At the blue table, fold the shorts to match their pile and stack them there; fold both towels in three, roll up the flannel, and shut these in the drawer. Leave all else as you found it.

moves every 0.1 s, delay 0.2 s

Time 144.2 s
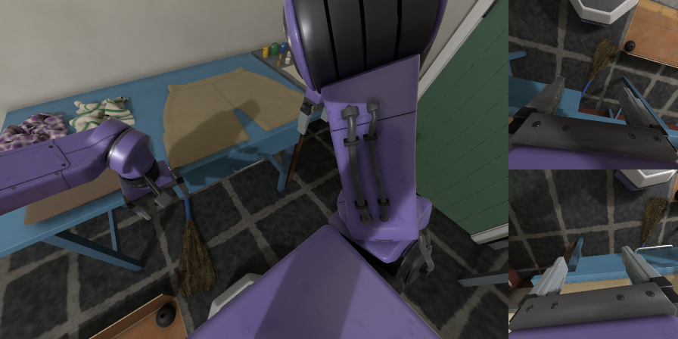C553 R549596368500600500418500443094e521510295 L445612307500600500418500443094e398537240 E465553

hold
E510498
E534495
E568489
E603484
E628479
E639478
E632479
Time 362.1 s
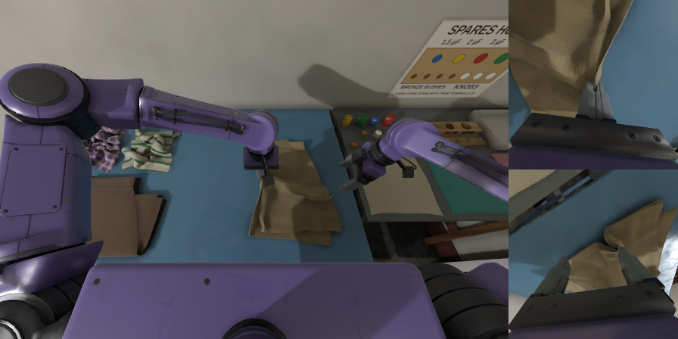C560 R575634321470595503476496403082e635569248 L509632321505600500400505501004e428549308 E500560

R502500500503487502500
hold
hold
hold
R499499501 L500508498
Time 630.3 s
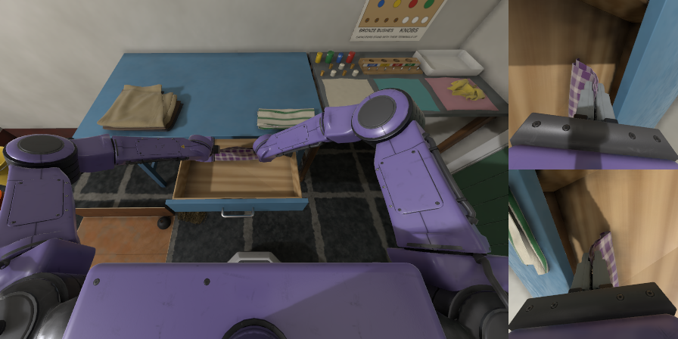C560 R513668372500582557500557418008e562561311 L457668373500582557501443582007e400577300 E500560

R500510486 L500510485
R500511486 L500512486
R500513485 L500513485
R500513485 L500513486
R500513486 L500513486
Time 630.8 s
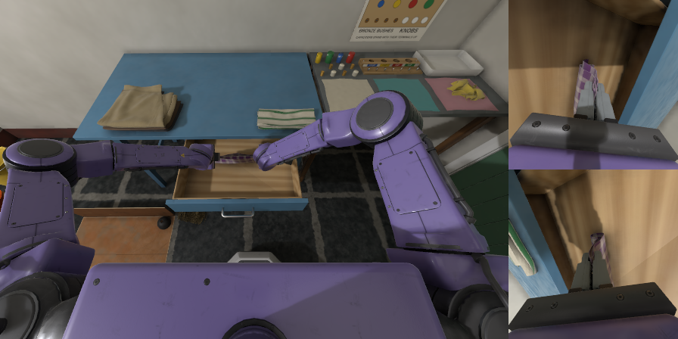C560 R513672366500582557500557418008e562562311 L457672367500582557501443582007e398579299 E500560

R500513486 L500513486
R500514487 L500513487
R501514489 L500513489
R500514491 L500514490
R500513491 L500514491
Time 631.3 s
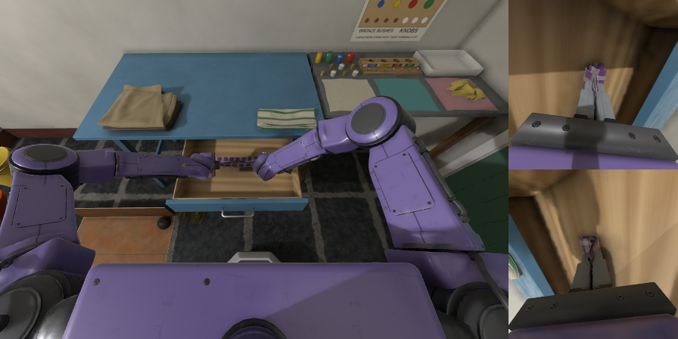C560 R513677360500582557500557418008e561566311 L457677361500582557501443582007e398582298 E500560

R500514490 L500514491
R500513491e501512501 L500513491
R500509494 L500509493
R500505497 L500505496
hold
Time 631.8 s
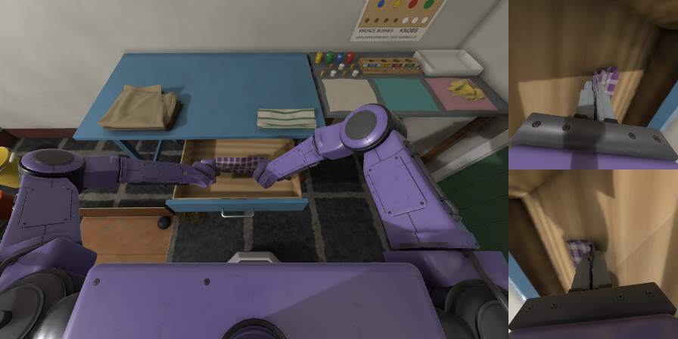C560 R513683356500582557500557418008e560570311 L457683357500582557501443582007e398585297 E500560

hold
R500498502500500500508 L500498502500500500509
R500496505501500500524 L500497505500499500525
R500494507 L500495507
R500495506499501500500 L500495507
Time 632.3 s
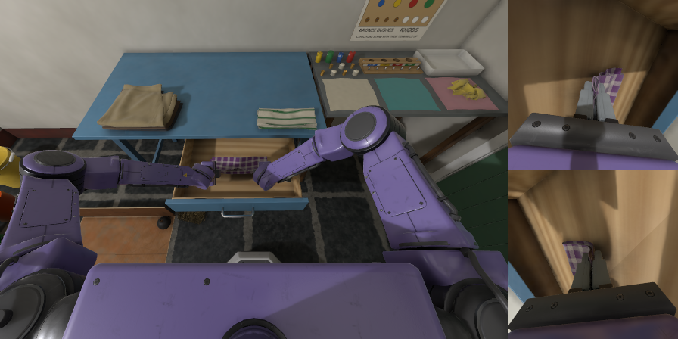C560 R513684356500582557500557418015e561571312 L457684356500582557501443582016e398585297 E500560

R500496501494501500500 L500496501495500499500
R500498495489500500500 L500498495490500499500
R500499490485500500500 L500499490485500500500
R501500488484500500500 L501500488483500500500e503487504
R501500487483500500500 L501499488483500500500e504489504
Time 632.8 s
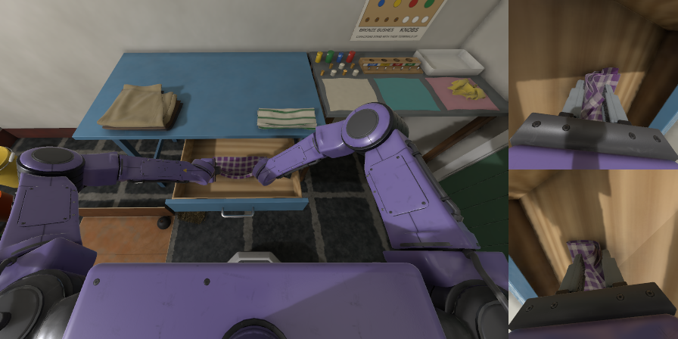C560 R513682357501585553499553415032e561568311 L457682357500584554500446584032e399583298 E500560

R500500487483500500500e506497500 L500499487483500500500e503491503
R500500485482500500500e509504501 L500500485482500500500
R500502483481500500500 L500502482480500500500
R500502481480500500500 L500503481479500500500
R500503480480500500500 L501503480480500500500
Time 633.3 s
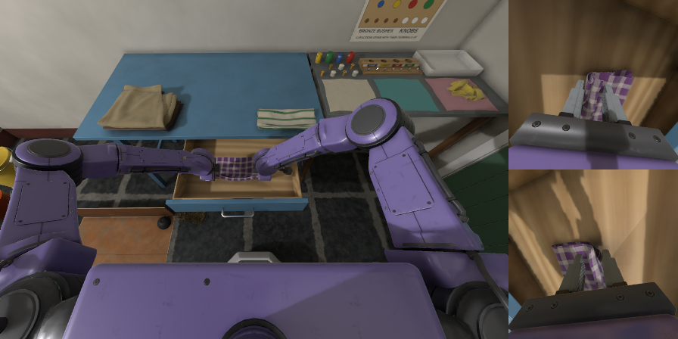C560 R513683352501595531499531405032e562567311 L457683352500595531500469595032e400579300 E500560

R499502480484500500500 L501502480484500500500
R499501480488500500500 L501500481489500500500
R499500481492500500500 L500500481492500500500
R500498482494500500500 L500498482494500500500
R501490488496500500500 L500490488e493496496
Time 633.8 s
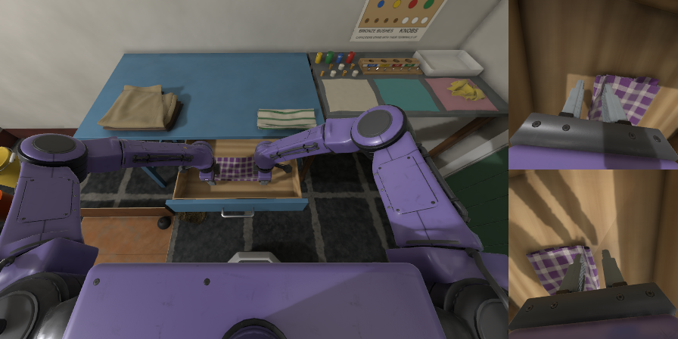C560 R513684343500600506499506400032e566571311 L457684344500600506500494600032e403578301 E500560

R501480496 L500480496
R500472502e509484499 L500472502
R500471503 L500471504
R500479502 L500479502
hold
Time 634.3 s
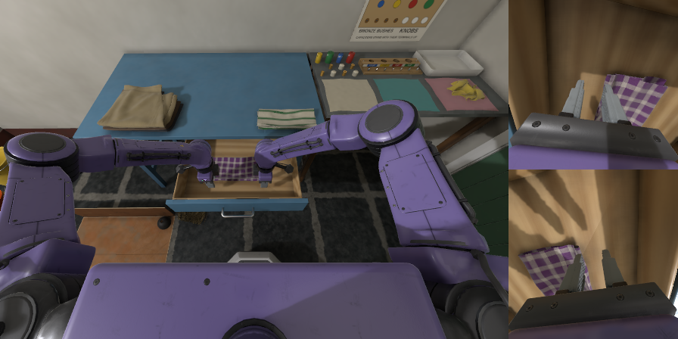C560 R513679339500600501499501400032e568567311 L457679340500600501500499600032e400575300 E500560

hold
R499500500
hold
hold
hold
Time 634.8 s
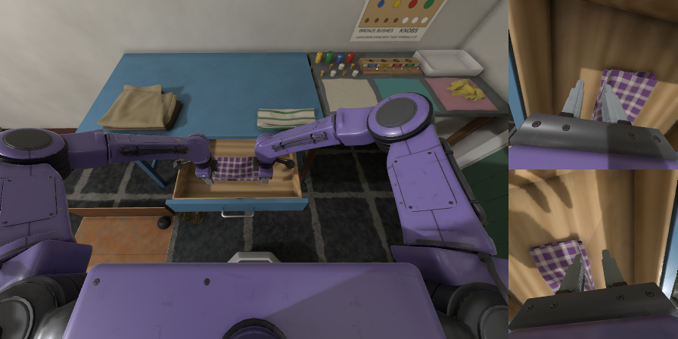C560 R513673340500600500499500400032e570564311 L457673340500600501500499600032e399572300 E500560

R502486504502500500504 L502486504502500500504
R503473508505500500508 L503473507504500500508
R504461511507500500500 L504461511506500500500e492481494
R505460511507499501507 L506459511507501500506e493481494
R511462517509499501500 L512462517509501500500e499483498
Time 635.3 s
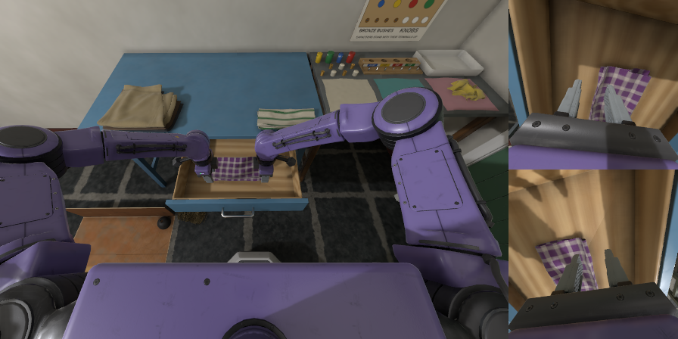C560 R513668341500600504499504400040e571561310 L458668342500600503500497600040e399570299 E500560

R519466523510500500507 L519465523511500500507e506485503
R525468529512500500500 L525468528512500500500
R528469530512500500506e522480489 L527468530513500500507
R527468529513500500500e523482488 L528468530513500500500
R528470529513500500506 L528470529513500500505
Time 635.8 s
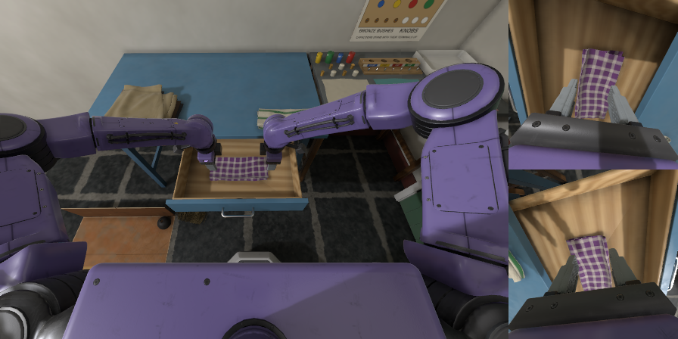C560 R520652350500598518499518402060e577549307 L464652350500598518501482598060e399563299 E500560

R531479529512500500500 L531479529512500500500
R536489530511500500506 L535489530511500500506
R540498531511500499500 L540497531511500500500e535504517
R541500532511500499505e522505493 L541500531511500500505e537508516
R541501531511500500500e522508494 L541501530511500500500
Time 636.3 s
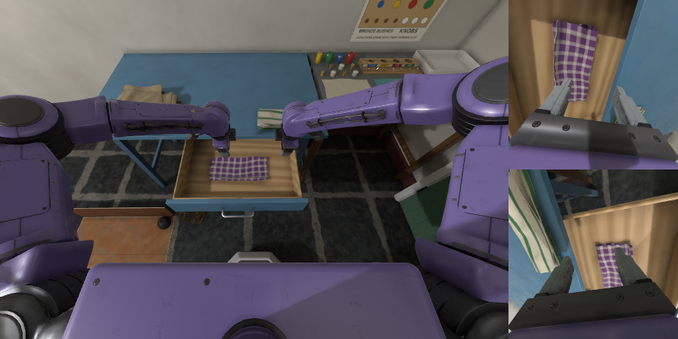C560 R533643363499594535500535406072e587543302 L478643363500594535501465594071e409559304 E500560

R540501530511500500506e522509493 L540501530511500500506
R540500530511501500500e521509493 L541501530511500499500
R540500530511501500505 L541501530511500499506
R541500530510500500500 L540500531511500500500
R539502530510500500500 L538502530511500500500
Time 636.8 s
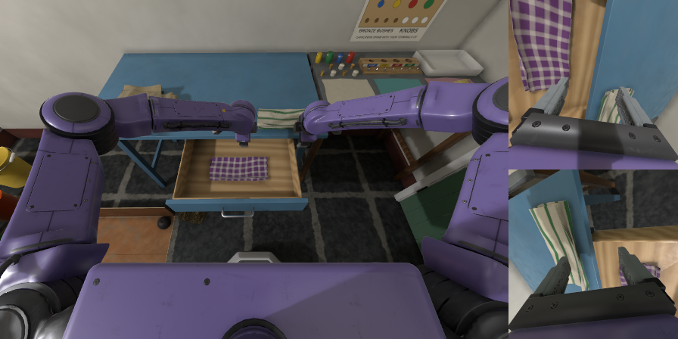C560 R550643376500587550500550413088e596545299 L495643376500587549500451587088e426562310 E500560

R532509527 L531510527
R524518524 L523519524
R517526522500500500500 L517526523500500500500e531531498
R513527521 L513528521
R509519515 L509521514
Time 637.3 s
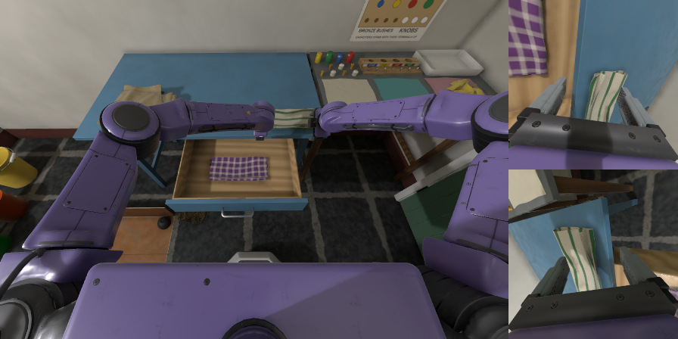C560 R564647387500581558499558419088e600551298 L509647388500581558500442581088e443568312 E500560

hold
hold
hold
hold
hold
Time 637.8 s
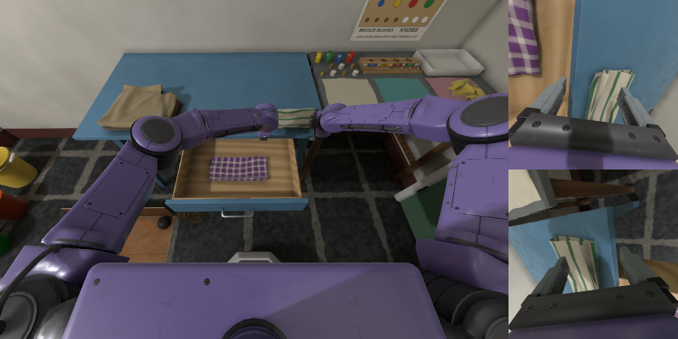C560 R567653392500582558499558418088e598556301 L512653392500582557500443582088e451577311 E500560

hold
R500504501499500499500 L500504502499500500500
R500507503 L499507503
R500510504498500499500 L499511505498500500500
R500511505497500500504 L499512506498501500504
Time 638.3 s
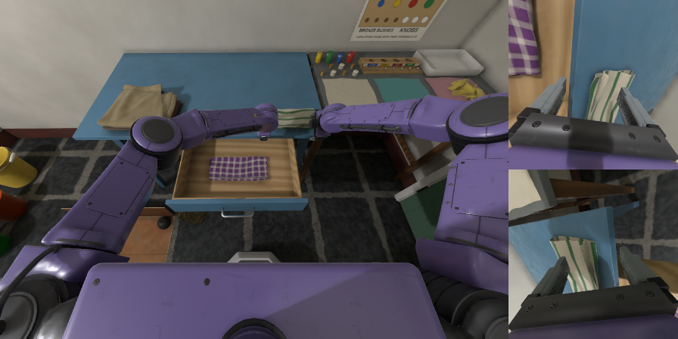C560 R567653392500582557500557418088e598556301 L512653392500582557500443582088e451577311 E500560

R501513505495500500500 L500513506495500500500
R500514503492500500500 L500514504493500500500
R500514502 L500515502493500500500
R499514501496500500500 L500515500
R500514500 L500514500
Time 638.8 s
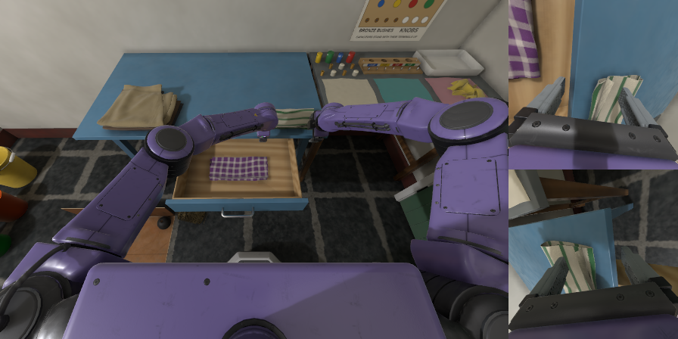C560 R568659394501586551500551414092e595561304 L512658395500586552501448586092e456582310 E500560

R500513500 L500513500
R500509500 L499509500
R500505500500500500492 L500505500500500500491
R500501498502500500500 L500501498502500500500
R500501496504500500485 L500502495503500500488
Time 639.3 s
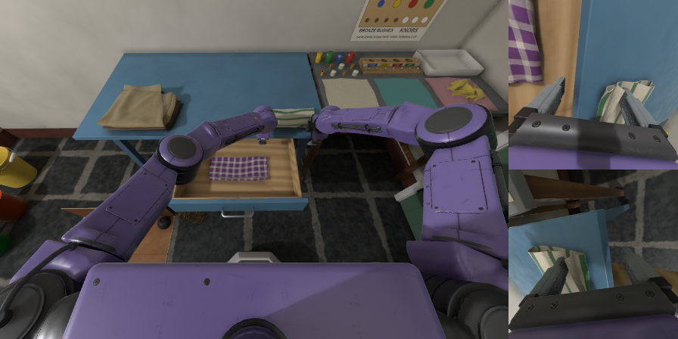C560 R568664394501587550500550413092e592565305 L512664395500587550501450587093e461587308 E500560

R500501494505500500500 L500502494504500500500
R500502493504500500490 L500503492504500500490
R500501493504500500500 L500502493504500500500
R500502492504500500491 L500503492504500499491
R500501492505500500500 L500501493504500499500e489495503
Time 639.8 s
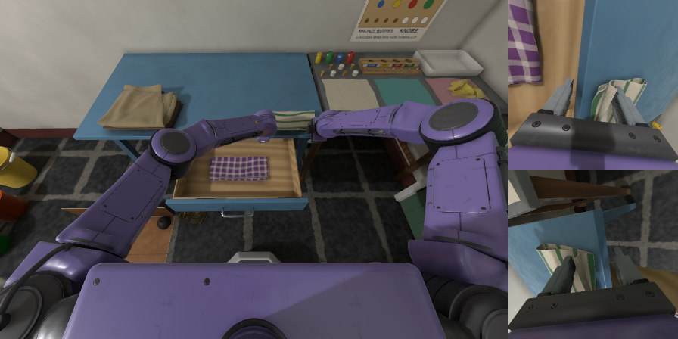C560 R568663393501583556500556417067e593562305 L512663394500583556501444583067e457584310 E500560

R500502492505500501490 L500502492504500499490
R501501493505500501500 L500501492504500500500
R500502493504500501490 L501502492504500500490
R501501493505500500500 L500501493504500500500
R500502493505500500491 L500502493504500500490
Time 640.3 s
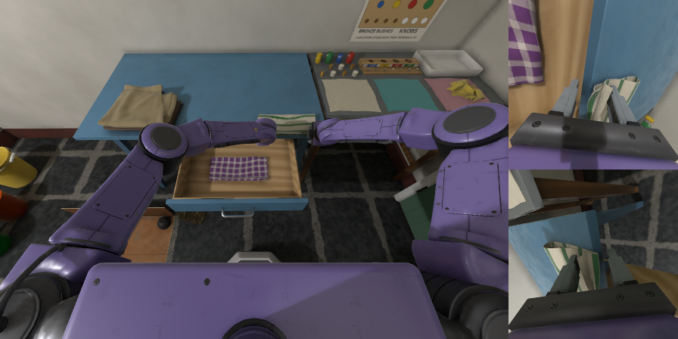C560 R568662391501578563500563422041e598562303 L512662391501578563501437578042e453581311 E500560

R500501494505500500500 L500501494505500500500
R500501494504500500490 L500502494504500500490
R500500494504500501500 L500500494504500499500
R500501494504500501490 L500501494504500499490
R500500495505500501500 L500500494504500499500
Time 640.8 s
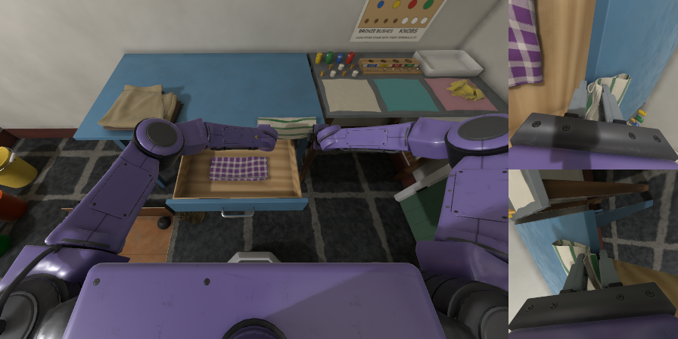C560 R568660388501572569501569428024e604565300 L512660389501572570501430572023e451578312 E500560

R501501495505500500492 L500501494504499500492
R501499495505500500492 L500500495504499500493
R501499495505500500494 L500502495504500500500
R500499497503500500494 L500501496503500500500
L500501497
